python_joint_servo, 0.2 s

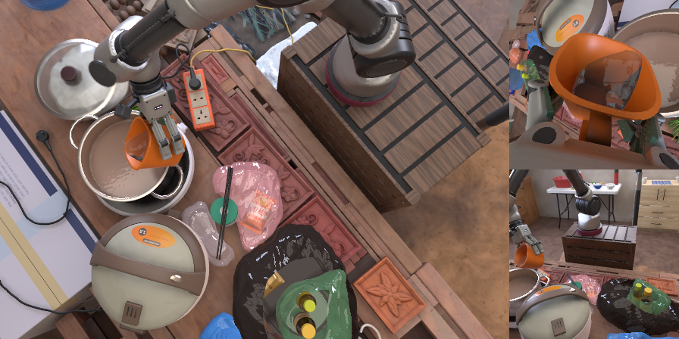R joints 28 26 107 46 55 128, 749 -220 267, 30 51 -81, -2 -84 -54, 91. Camera 730 100 1308, -9 -13 -99, -78 62 -1
arm.servo_j([0.481, 0.457, 1.873, 0.810, 0.958, 2.240])
arm.gripper.move(0.091)

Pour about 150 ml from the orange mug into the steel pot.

arm.servo_j([0.481, 0.472, 1.845, 0.789, 0.998, 2.284])
arm.gripper.move(0.081)
